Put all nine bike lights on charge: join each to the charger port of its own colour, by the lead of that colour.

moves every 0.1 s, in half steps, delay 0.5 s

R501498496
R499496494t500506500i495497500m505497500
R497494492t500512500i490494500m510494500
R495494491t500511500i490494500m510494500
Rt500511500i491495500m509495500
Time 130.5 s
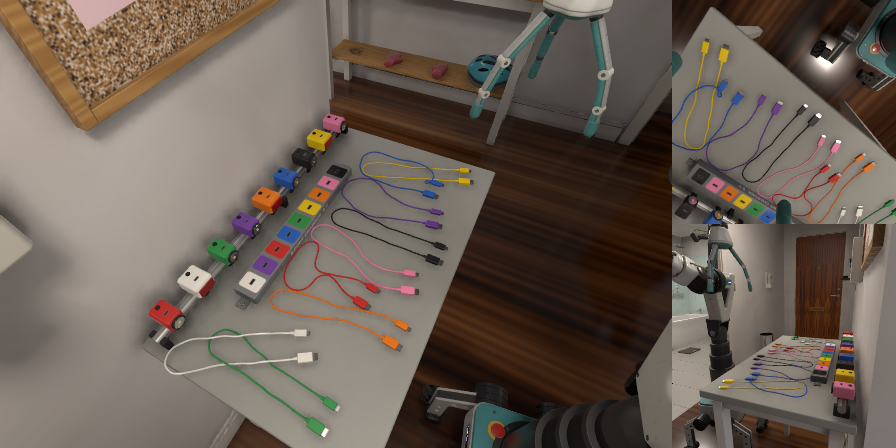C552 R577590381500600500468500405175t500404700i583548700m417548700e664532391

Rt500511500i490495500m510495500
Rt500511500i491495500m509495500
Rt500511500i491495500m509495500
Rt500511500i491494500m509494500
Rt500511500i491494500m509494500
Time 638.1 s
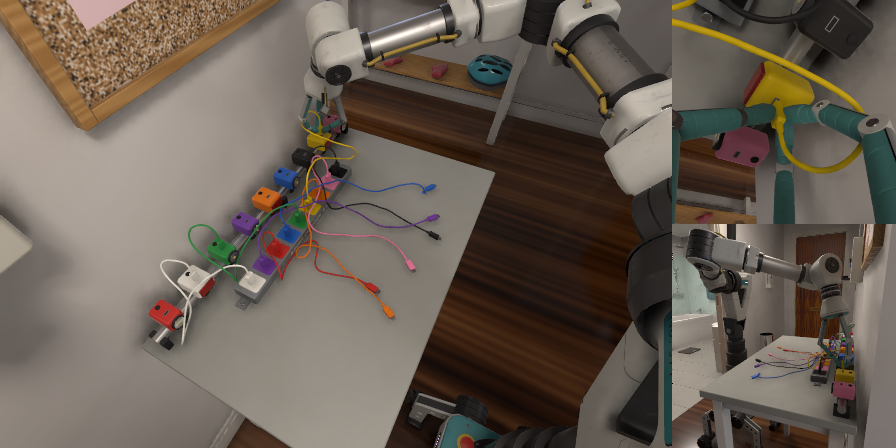C552 R483646443485594529413474541001t500487696i505501699m498501699e583561405

R502504498t500520493i469484483m529483483
Rt500523491i466482480m533481480
Rt500526490i462480477m536479477
Rt500527488i460479475m538478475
Rt500527489
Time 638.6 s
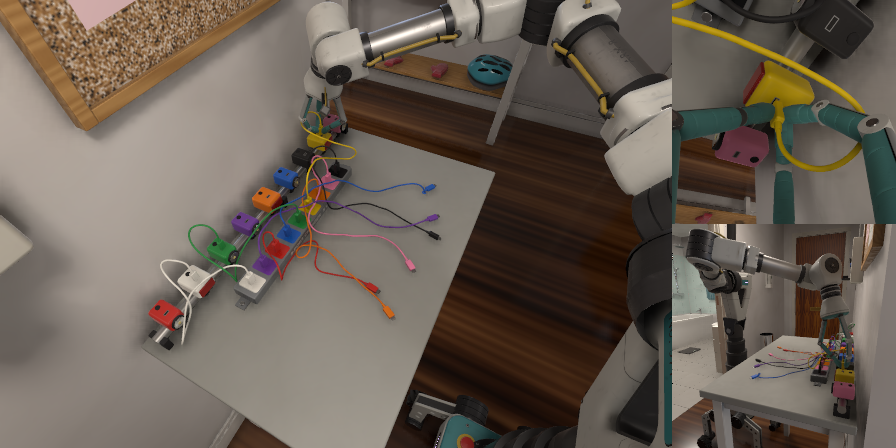C552 R483646443485594529413474541002t500486697i505501699m498501699e584561405

hold
Rt500535484i452474466m547473466
R501502496t500537482i450473463m549472463
R503506495i449472462m549471462
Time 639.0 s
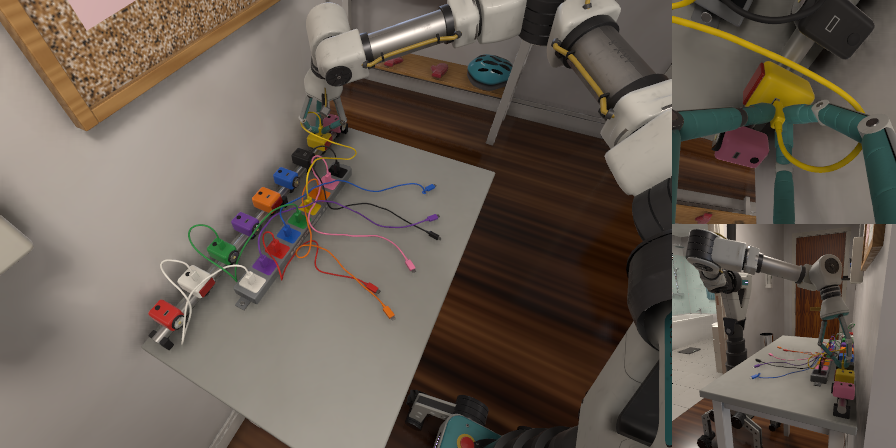C552 R483646444485594529413473541001t500486697i505501699m498501699e583562405

R503510495
R505514495
R507518493
R507522493
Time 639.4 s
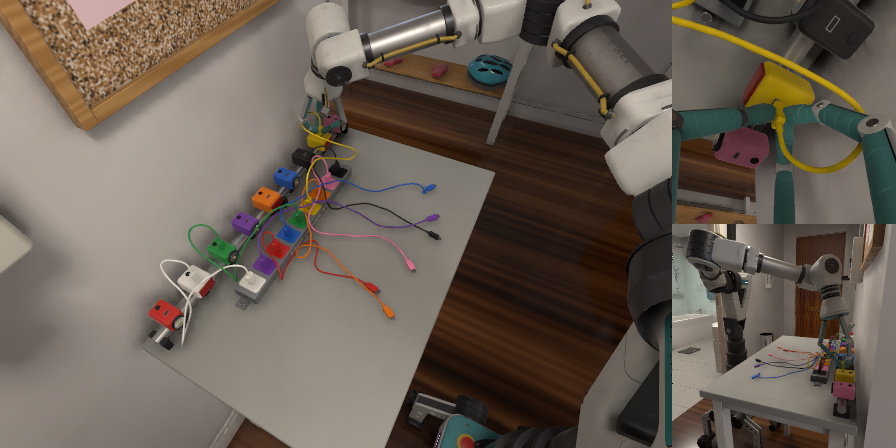C552 R483646444485594529413474541001t500487696i505501699m499501698e583562405

R509524495
hold
R508522497t500534484
hold
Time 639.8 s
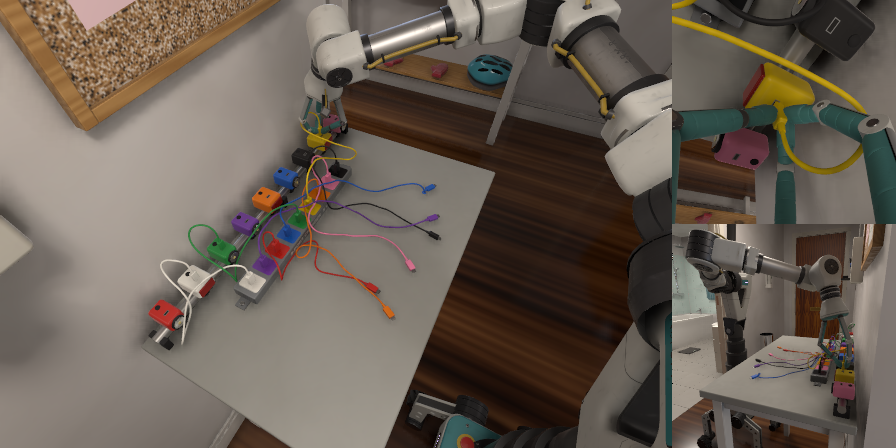C552 R483647443485594530413473541000t500488695i505501699m499503698e584562405

hold
hold
hold
R506514501
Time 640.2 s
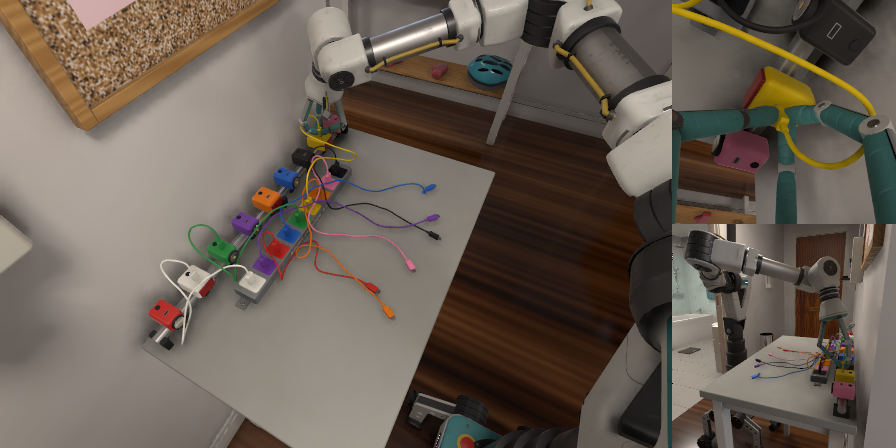C552 R483647443484594530413472540000t500490695i505502699m499503698e584563406

R507508503
R507506505
R507504505
R507506505
R508508503
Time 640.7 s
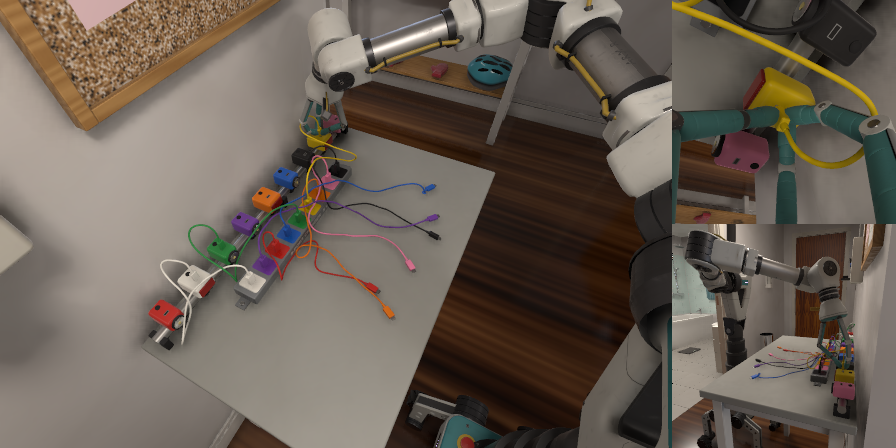C552 R483647443484594530413472540000t500490694i505503699m499504698e584563406

R508510501
R508514499
R508516499
R510520497
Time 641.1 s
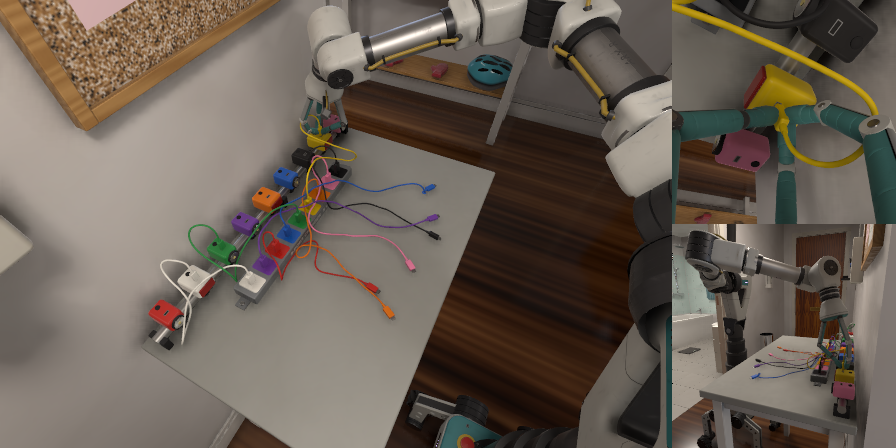C552 R483647443485594530413473541000t500489695i505502699m499503699e584563406

R510522497
R510522497
hold
hold
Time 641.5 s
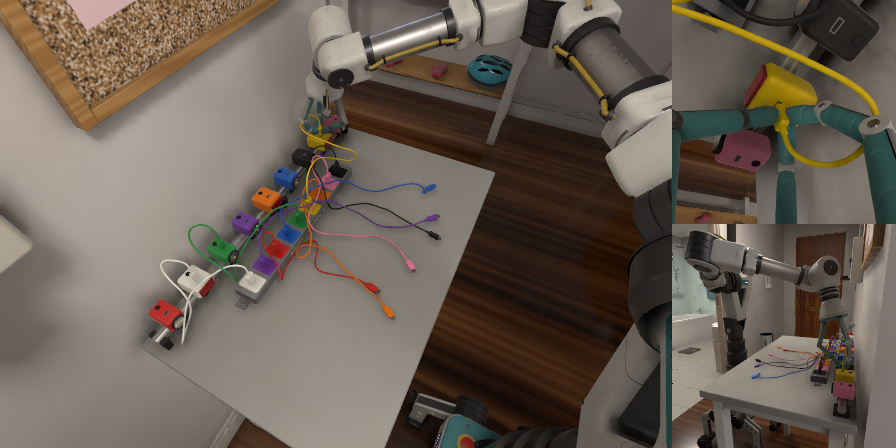C552 R483647444484594530413473541000t500490694i505502699m499503699e584563406

hold
R508518501
R508514503
hold
